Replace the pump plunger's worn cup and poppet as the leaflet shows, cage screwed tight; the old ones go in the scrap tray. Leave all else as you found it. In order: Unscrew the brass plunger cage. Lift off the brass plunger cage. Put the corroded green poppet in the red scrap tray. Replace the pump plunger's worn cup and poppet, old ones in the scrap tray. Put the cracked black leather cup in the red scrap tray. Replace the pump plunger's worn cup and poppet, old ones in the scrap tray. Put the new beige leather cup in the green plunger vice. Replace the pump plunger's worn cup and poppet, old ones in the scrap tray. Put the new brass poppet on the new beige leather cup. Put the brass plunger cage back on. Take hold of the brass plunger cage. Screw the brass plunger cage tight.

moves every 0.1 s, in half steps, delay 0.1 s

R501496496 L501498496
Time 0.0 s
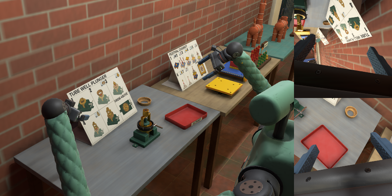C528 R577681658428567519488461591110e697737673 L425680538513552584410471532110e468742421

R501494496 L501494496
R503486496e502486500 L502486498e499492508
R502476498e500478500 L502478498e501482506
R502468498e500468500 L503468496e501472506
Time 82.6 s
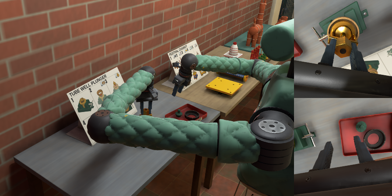C528 R543708638477596519564500577045e666683679 L500716596500600500403500477029e467656474

L501498496500500500516
hold
hold
hold
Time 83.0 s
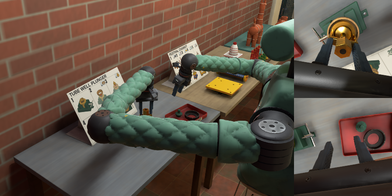C528 R543708638477596519564500577045e666683679 L501716596500600500403500478045e467656474

L500496498500492500500
L502496498500454500500e503506509
L502496498500414500500
L500496498500398500500
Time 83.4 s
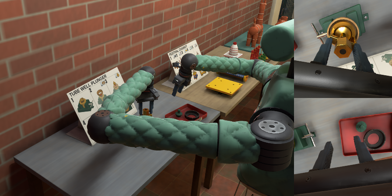C528 R543708638477596519564500577045e666683679 L501716596500600500411500455045e467656474

L500498498500394500500e503514507
L501498496500392500500
L503498496500394500500
L503498496500392500500e504514511
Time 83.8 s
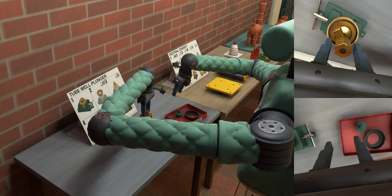C528 R543708638477596519564500577045e666683679 L500716596500600500469500405045e467658474

L500496498500392500500
L500496498500394500500
L502498498500394500500e504514511
L500498498500394500500
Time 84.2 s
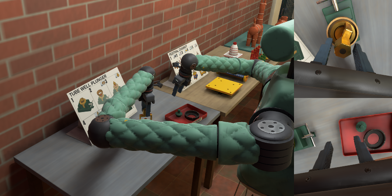C528 R543708638477596519564500577045e666683679 L501716596500600500548500412045e467661473

L501496496500394500500
L501496496500392500500
L500496498500394500500e504516509
L502498498500394500500
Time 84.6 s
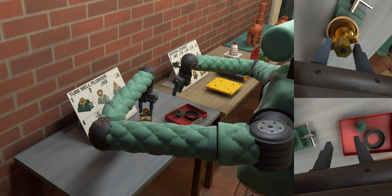C528 R543708638477596519564500577045e666684679 L500716596500600500596500474045e467664473

L503498496500392500500
L501498496500394500500e505520507
L500496498500394500500
L500498498500392500500
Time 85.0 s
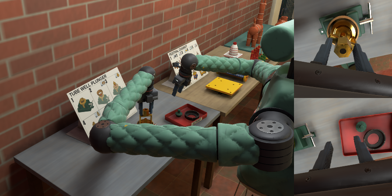C528 R543708638477596519564500577045e666683679 L500716596500600500586500551045e468667474

L503498496500392500500e505520507
L501496496500392500500
L500496498502392500500
L502498498502392500500e507524507
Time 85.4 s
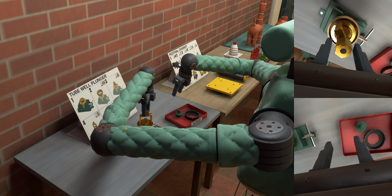C528 R543708638477596519564500577045e666684679 L500716596500600500523500597045e468670474

L503498496500392500500
L500496498500394500500
L500498498500402500500e508526510
L500498498500438500500
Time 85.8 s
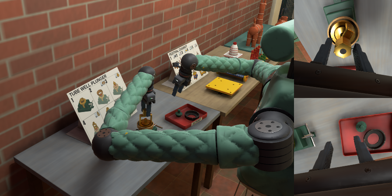C528 R543708638477596519564500577045e666683679 L500716596500600500446500584045e469675474

hold
hold
L503496496
hold
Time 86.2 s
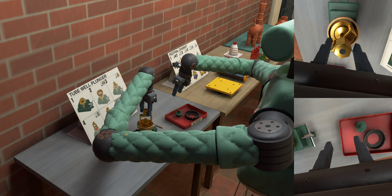C528 R543708638477596519564500577045e666683679 L500716596500600500431500573045e470677474

hold
L500498498500500500460
L500498498500500500460
L503496496500500500460
L503496496502500500468
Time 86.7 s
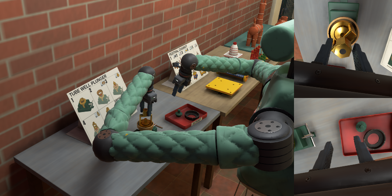C528 R543708638477596519564500577045e666683679 L500716596500600500431500573032e470677474

hold
hold
L502496498500524500500
L502496498500564500500e499488506
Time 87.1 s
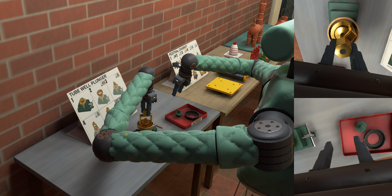C528 R543708638477596519564500577045e666683679 L500716596500600500433500574029e470677474

L502496498500594500500
L503496496500604500500e497480506
L501496496500606500500
L503496496500604500500
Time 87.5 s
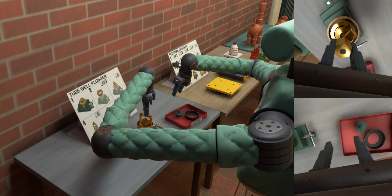C528 R543708638477596519564500577045e666683679 L500716596500600500495500600029e469673474

L503496496500606500500e499480508
L503496496500606500500
L503496496500602500500
L503496496500602500500
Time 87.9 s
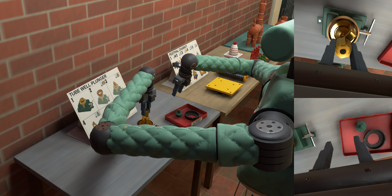C528 R543708638477596519564500577045e666683679 L500716596500600500567500574029e468669474

L503496496500606500500e501488508
L503496496500604500500
L503496496500602500500e501488508
L501496496500602500500
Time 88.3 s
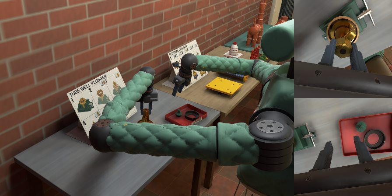C528 R543708638477596519564500577045e666683679 L500716596500600500600500505029e468666474

L501496496500606500500e501488508
L501496496500606500500
L501496496500602500500
L501496496500604500500e502492511
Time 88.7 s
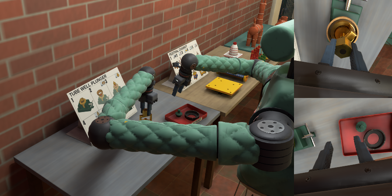C528 R543708638477596519564500577045e666683679 L500716596500600500574500433029e467662474

L501496496500604500500
L501496496500606500500
L501496496500604500500e502488513
L501496496500602500500
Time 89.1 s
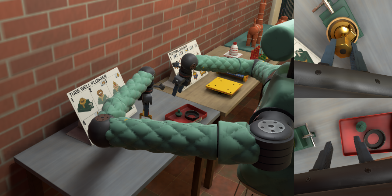C528 R543708638477596519564500577045e666683679 L501716596500600500504500400029e467660474

L500496498500602500500
L500496498500604500500
L500496498500582500500e502492511
L500496498502540500500
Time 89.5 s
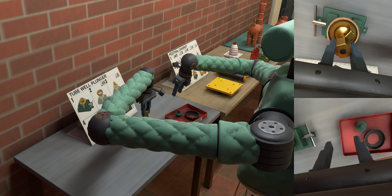C528 R543708638477596519564500577045e666684679 L500716596500600500434500425029e467658474

hold
hold
hold
L500496498502500500516
hold
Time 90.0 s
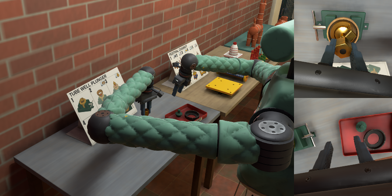C528 R543708638477596519564500577045e666684679 L500716596500600500427500431029e467656474

hold
hold
L503496496500474500500
L503496496500430500500
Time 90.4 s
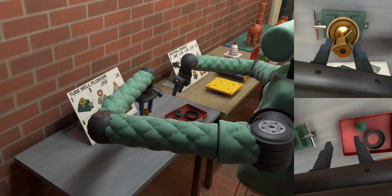C528 R543708638477596519564500577045e666684679 L500716596500600500429500430045e467657474

L503498496500400500500
L501498496500390500500e504514511
L500498498500388500500
L500496498500386500500
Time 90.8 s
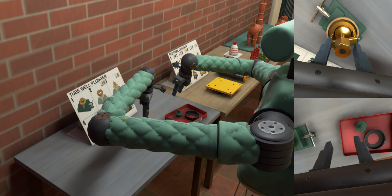C528 R543708638477596519564500577045e666684679 L500716596500600500495500400045e467659474

L503498496500390500500
L500498498500390500500e504516509
L500498498500388500500
L501496496500388500500e504516509
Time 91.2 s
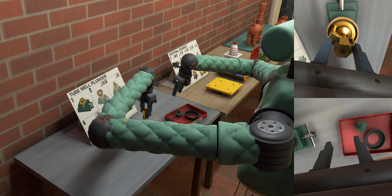C528 R543708638477596519564500577045e666683679 L500716596500600500570500428045e467662474

L503498496500386500500
L500496498500390500500e504518509
L500498498500388500500
L501496496500388500500e504516509
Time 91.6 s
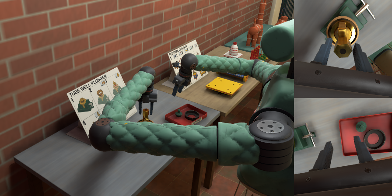C528 R543708638477596519564500577045e666683679 L500716596500600500600500505045e467665474

L503496496500388500500
L502496498502388500500
L502498498502390500500e506524509
L501498496500388500500
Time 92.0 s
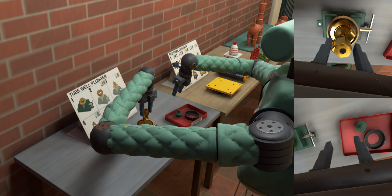C528 R543708638477596519564500577045e666683679 L501716596500600500564500577045e468668474

L501496496500388500500
L500498498500390500500e506522509
L500498498500412500500
L502496498502458500500
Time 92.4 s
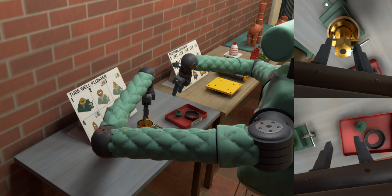C528 R543708638477596519564500577045e666683679 L500716596500600500487500599045e469672474

hold
L501496496500500500500
hold
L500498498500500500460
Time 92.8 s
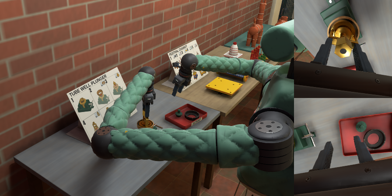C528 R543708638477596519564500577045e666683679 L500716596500600500477500597045e469673474

L502498498500500500460
L502498498500500500460
hold
L503496496500524500500
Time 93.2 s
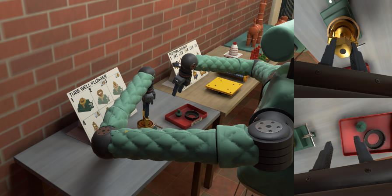C528 R543708638477596519564500577045e666683679 L500716596500600500477500597029e469673474

L503496496500568500500
L503496496500598500500e499484506
L503498496500606500500
L503498496500606500500
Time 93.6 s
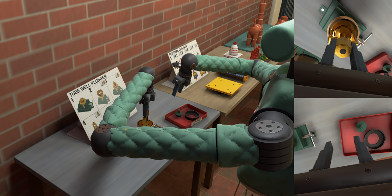C528 R543708638477596519564500577045e666683679 L500716596500600500529500596029e469671474

L503498496500608500500e499482508
L503498496500608500500
L503498496500608500500
L503498496500610500500
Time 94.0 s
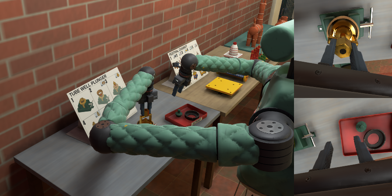C528 R543708638477596519564500577045e666683679 L500716596500600500589500545029e468667474

L501498496500606500500e501486508
L501498496500606500500
L501498496500606500500
L501498496500608500500e501490508
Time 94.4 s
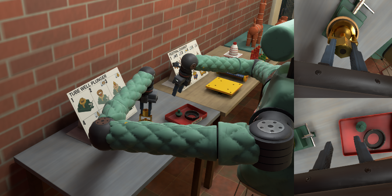C528 R543708638477596519564500577045e666683679 L500717596500600500594500467029e467664474

L501498496500606500500
L501498496500608500500
L501498496500606500500e502492511
L501498496500606500500
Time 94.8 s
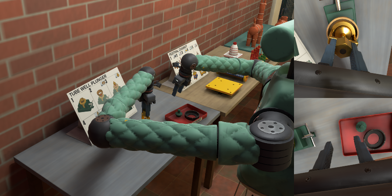C528 R543708638477596519564500577045e666684679 L501717596500600500542500409029e467661474

L501498496500608500500
L501498496500596500500e502494511
L500498498500580500500
L500498498500564500500
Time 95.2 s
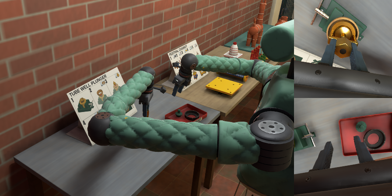C528 R543708638477596519564500577045e666684679 L501717596500600500468500405029e467658474

L500498498500548500500
L501498496500538500500
L501498496500530500500
L501498496500522500500
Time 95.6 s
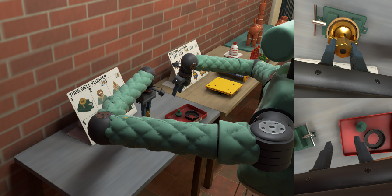C528 R543708638477596519564500577045e666684679 L500717596500600500440500420029e467658474

hold
hold
L503498496500508500531
hold
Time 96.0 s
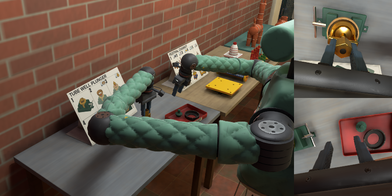C528 R543708638477596519564500577045e666684679 L500717596500600500436500423029e467658474

hold
L500496498
L500490498
L500466498
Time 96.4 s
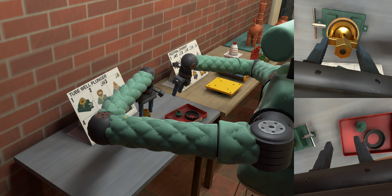C528 R543708638477596519564500577045e666684679 L501717596500600500434500425060e467658474

L501440494502500502500e499472504
L498432475509500506500e492462476
L496438455517500509500e486476443
L495448436520500512500e485484426
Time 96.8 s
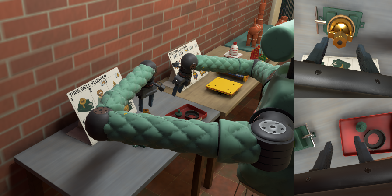C528 R543708638477596519564500577045e666684679 L500705593497600504434501425060e466651471

L495458428520500512500
L493468426520500512500
L494466432518500511500
L497474440515500509500
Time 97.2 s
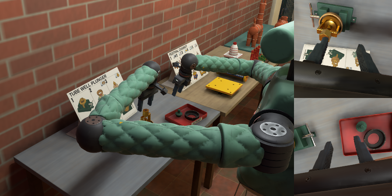C528 R543707638477596519564500577045e665684679 L499697578488597520433507426060e463648451

L498482457511500506500
L498490475505500505500
L500496490502500502500
hold
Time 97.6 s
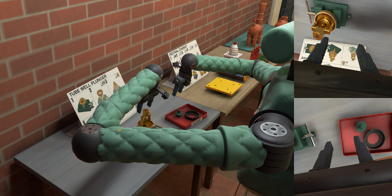C528 R543708638477596519564500577045e666684679 L498694570483595526433508426060e462647439

hold
hold
hold
hold
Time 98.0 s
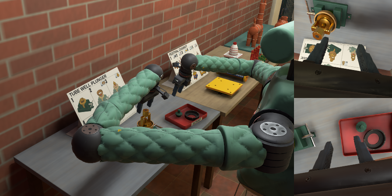C528 R543708638477596519564500577045e666684679 L498694570483595526433508426060e462647438

L501498496
hold
hold
hold
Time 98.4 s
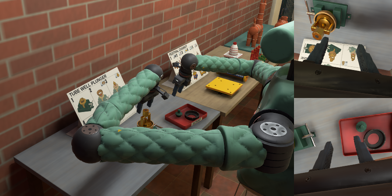C528 R543708638477596519564500577045e666684679 L498694570483595526433508426060e462648438

hold
hold
hold
hold
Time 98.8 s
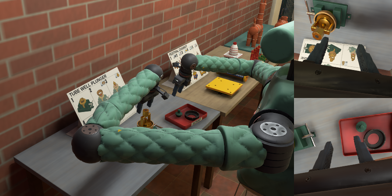C528 R543708638477596519564500577045e666684679 L498694570483595526433508426060e462648438

done
